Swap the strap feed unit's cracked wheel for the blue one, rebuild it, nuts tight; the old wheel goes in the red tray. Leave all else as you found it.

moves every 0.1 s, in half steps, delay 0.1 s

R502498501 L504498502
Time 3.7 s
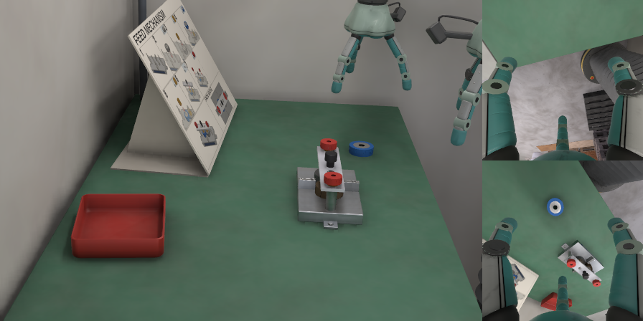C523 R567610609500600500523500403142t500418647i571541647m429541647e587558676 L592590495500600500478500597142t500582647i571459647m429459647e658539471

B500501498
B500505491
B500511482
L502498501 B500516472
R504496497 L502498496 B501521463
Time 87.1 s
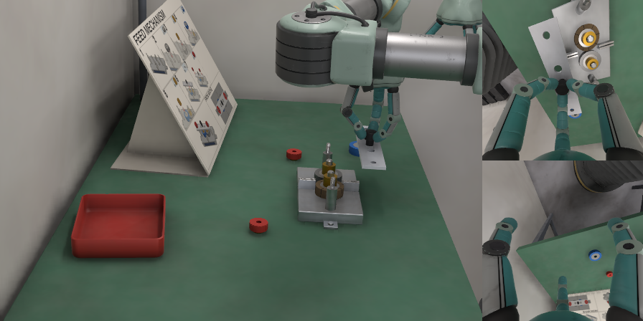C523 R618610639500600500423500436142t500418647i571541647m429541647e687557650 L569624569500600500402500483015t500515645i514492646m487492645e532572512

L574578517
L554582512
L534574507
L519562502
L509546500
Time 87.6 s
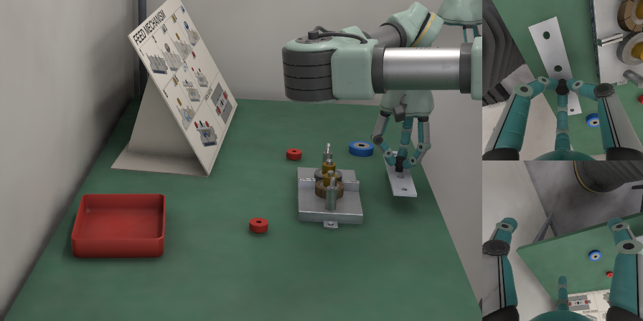C523 R618610639500600500423500436142t500418647i571541647m429541647e687557650 L581639572500600500402500483015t500515645i514492646m487492645e535583520

L503532499
L501522498
L501514498
L501508498
Lt500486493i481512488m517509490
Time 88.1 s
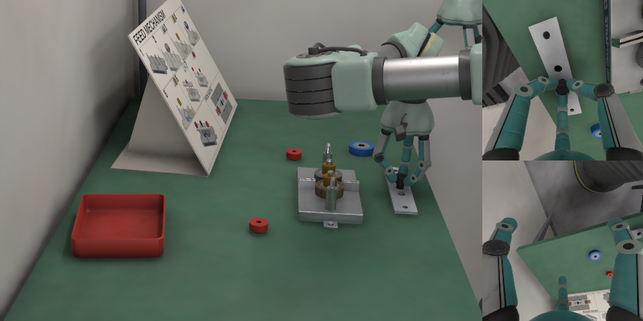C523 R618610639500600500423500436142t500418647i571541647m429541647e687557650 L582646572500600500401500483015t500515645i514492646m487492645e536587519

Lt500495498i493505497m506503497
L503496499t500501500i501500500m499500500
Lt500502500i502499500m498499500
Lt500503500i503499500m498499500
Lt500503500i503498500m497498500
Lt500508500i507496500m493496500
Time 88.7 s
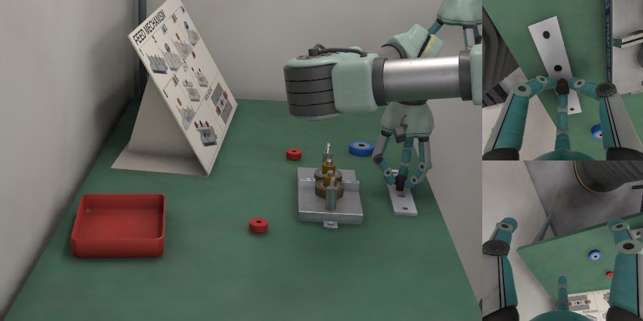C523 R618610639500600500423500436142t500418647i571541647m429541647e687557650 L582646572500600500402500483023t500519646i517490646m484491645e536587519

Lm494496501
Lm495497501
hold
L501498498
L500498496
hold
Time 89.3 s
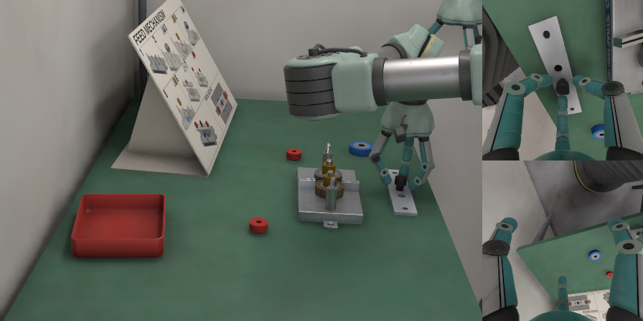C523 R618610639500600500423500436142t500418647i571541647m429541647e687557650 L582646572500600500401500483037t500526646i523487646m477487646e536587519

hold
L501498498
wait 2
L501484498500502500500
L501468498500506500500
L497446496500510500500
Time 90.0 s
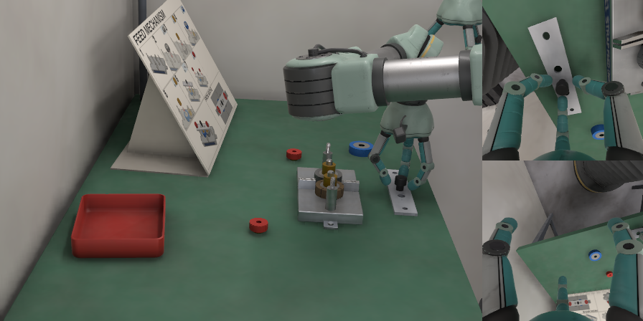C523 R618610639500600500423500436142t500418647i571541647m429541647e687557650 L582645572500600500401500483037t500526646i523487646m477487646e535586519

L490430493500512500500
L468418483500512500500
L447416471500512500500
L426426461500512500500
L411440454500512500500
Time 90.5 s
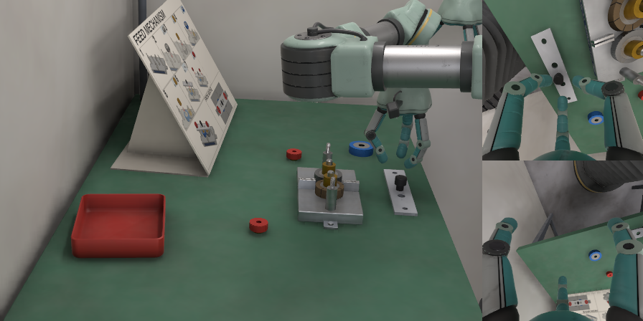C523 R618610639500600500423500436142t500418647i571541647m429541647e687557650 L576631569500600500400500491037t500526646i523487646m477487646e532575513

L400458449500512500500
L395472446500512500500
L395488446499512502500
L402504450499512502500
L425518463499512502500
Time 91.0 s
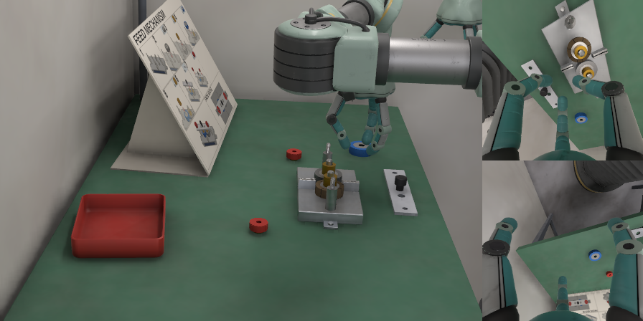C523 R618610639500600500423500436142t500418647i571541647m429541647e687557650 L556625560500600500400500499037t500526646i523487646m477487646e529569493

L450528474500510500500
L475524486
L490514493
hold
hold
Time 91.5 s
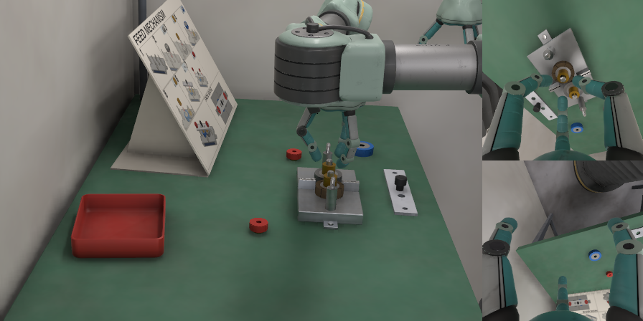C523 R618610639500600500423500436142t500418647i571541647m429541647e687557650 L547629556501600500400501505037t500526646i523487646m477487646e530571487

hold
hold
hold
hold
L504496502
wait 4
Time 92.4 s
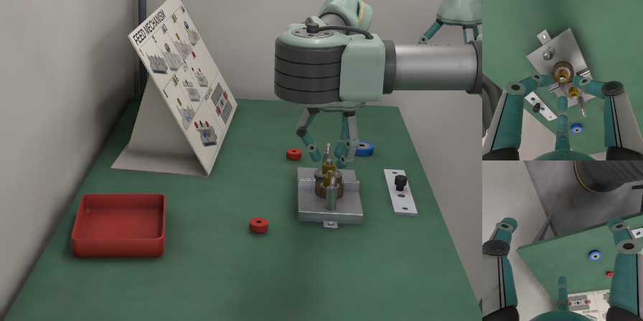C523 R618610639500600500423500436142t500418647i571541647m429541647e687557650 L547629556500600500400500505037t500526646i523487646m477487646e530571488

L503510499
L503524499
L503536499
L503540499
L502534501
L503530499t500497500i497502500m503502500
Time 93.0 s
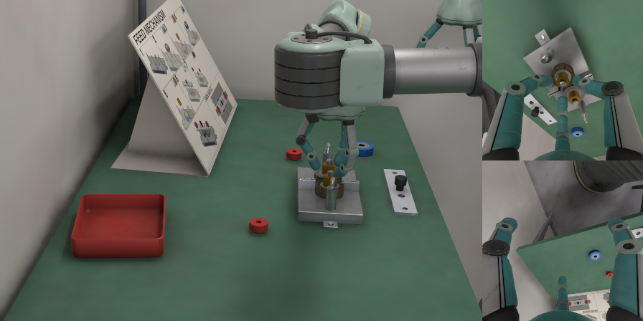C523 R618610639500600500423500436142t500418647i571541647m429541647e687557650 L547635556501600500400501505037t500526646i523487646m477487646e530574488

L503520499t500490500i490505500m510506500
L503516499t500490500i490505500
Lt500498499i496502498m504502498
Lt500494497i492505495m509505495
Lt500490495i487508492m513508492
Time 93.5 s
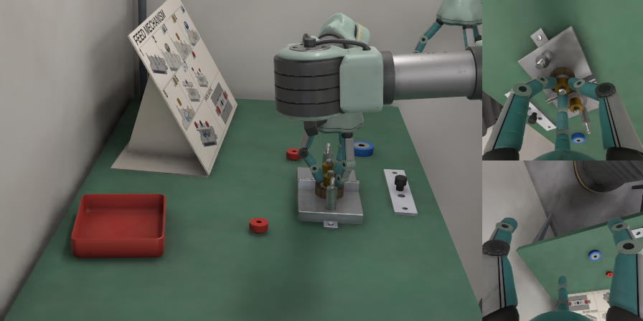C523 R618610639500600500423500436142t500418647i571541647m429541647e687557650 L547639556500600500400500505022t500519646i516490646m484491646e530576488

Lt500489496
Li487508494m513507494
Lt500490496
Li486508493m513508493
Lt500490495
L503492499
L503480499
L503462499
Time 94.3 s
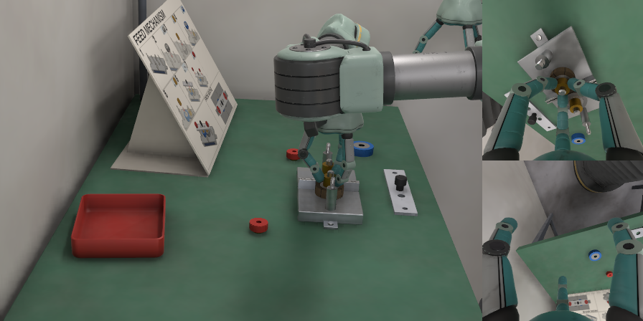C523 R618610639500600500423500436142t500418647i571541647m429541647e687557650 L547638556500600500400500505019t500517645i515491645m485492645e530576488

L503444499
L489436499
L462438500
L434454500
L412474499
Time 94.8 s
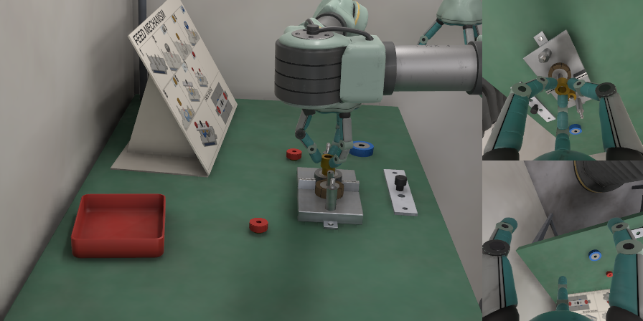C523 R618610639500600500423500436142t500418647i571541647m429541647e687557650 L543628556500600500400500505019t500517645i515491645m485492645e530570487

L402496498
L399512499
L403528499
L410544500
L423558499
